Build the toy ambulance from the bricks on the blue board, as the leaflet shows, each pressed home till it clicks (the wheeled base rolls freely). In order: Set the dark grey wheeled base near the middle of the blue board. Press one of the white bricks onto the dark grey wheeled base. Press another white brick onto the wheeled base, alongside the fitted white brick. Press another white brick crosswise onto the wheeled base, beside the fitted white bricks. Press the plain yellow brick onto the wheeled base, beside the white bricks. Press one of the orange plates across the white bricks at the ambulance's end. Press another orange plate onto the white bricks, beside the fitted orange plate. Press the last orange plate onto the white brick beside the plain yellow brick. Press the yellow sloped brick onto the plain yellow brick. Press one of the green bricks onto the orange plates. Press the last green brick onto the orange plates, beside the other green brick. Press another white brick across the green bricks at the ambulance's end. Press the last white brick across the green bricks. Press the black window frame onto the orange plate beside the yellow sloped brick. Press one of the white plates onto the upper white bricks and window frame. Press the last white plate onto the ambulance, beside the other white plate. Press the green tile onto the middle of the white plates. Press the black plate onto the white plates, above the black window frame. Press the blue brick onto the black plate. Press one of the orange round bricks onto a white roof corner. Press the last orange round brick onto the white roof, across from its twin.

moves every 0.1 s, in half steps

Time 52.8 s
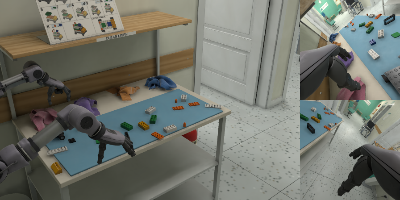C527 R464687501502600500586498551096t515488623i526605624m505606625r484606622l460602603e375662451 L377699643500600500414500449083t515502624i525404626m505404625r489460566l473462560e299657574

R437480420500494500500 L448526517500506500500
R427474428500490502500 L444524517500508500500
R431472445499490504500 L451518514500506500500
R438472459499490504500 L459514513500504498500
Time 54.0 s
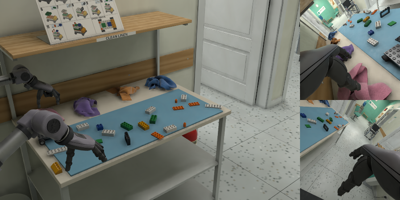C527 R442677481500600500580500560096t515488623i526605624m505606625r484606622l460602603e364652416 L361705647500600500411500455083t515502625i525404626m505404625r489460566l473463559e282651580

B503496505
B505491510
B508486516
B511481521
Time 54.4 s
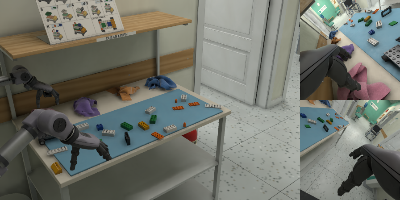C527 R447678483500600499578501562096t515488623i526605624m505606625r484606622l460602603e369652416 L360705646501600500412500452083t515502625i525404626m505404625r489460566l473463559e283651578

B515477527
B518472532
B521468537
B523464541
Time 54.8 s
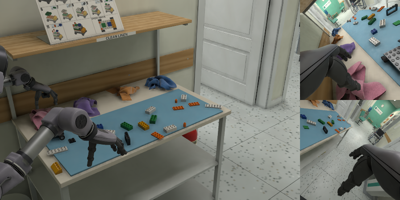C527 R461677490500600499572501569096t515488623i526605624m505606625r484606622l460602603e388652415 L359705644501600500417501444083t515502625i525404626m505404625r489460566l473463559e288651569

B525461545
B528457550
B531453555
B533450559
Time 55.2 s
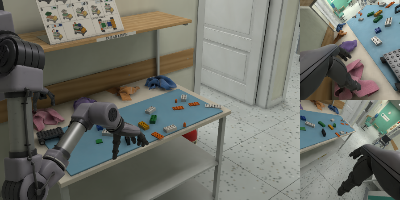C527 R480677502500600499561501579096t515488623i526605624m505606625r484606622l460602603e418652417 L358705640501600500426501433083t515502625i525404626m505404625r489460566l473463559e298651556

B534448561
B537445565
B539442568
B541440570
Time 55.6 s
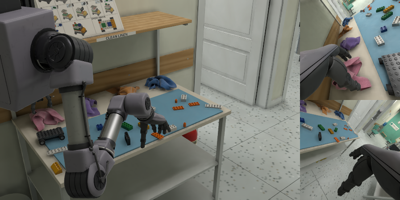C527 R502677521500600499545501589096t515488623i526605624m505606625r484606622l460602603e456652427 L356705634501600500440501420083t515502625i525404626m505404625r489460566l473463559e312651541

B542439571
B543438573
B543438574
B544437576
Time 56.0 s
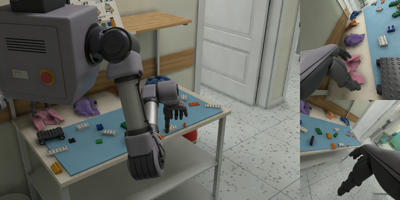C527 R522678548500600499526501597096t515488623i526605624m505606625r484606622l460602603e497652445 L356705628501600500458501409083t515502625i525404626m505404625r489460566l473463559e333651528

B545434579
B546434579
B546433578
B544436575
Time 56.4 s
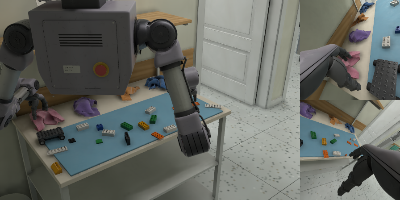C527 R537678580500600499504501600096t515488623i526605624m505606625r484606622l460602603e535652474 L357705621501600501479501402083t515502625i525404626m505404625r489460566l473463559e356651518

B544435577
B543438574
B542439573
B542439572
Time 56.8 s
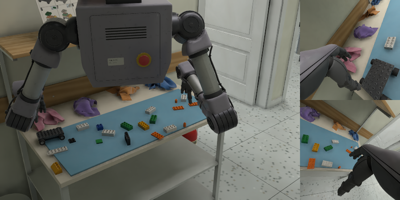C527 R544677613501600500483501598096t515488623i526605624m505606625r484606622l460602603e565652510 L360705615501600501500501400083t515502625i525404626m505404625r489460566l473463559e381651514

B539442568
B538444566
B536446564
B533450559
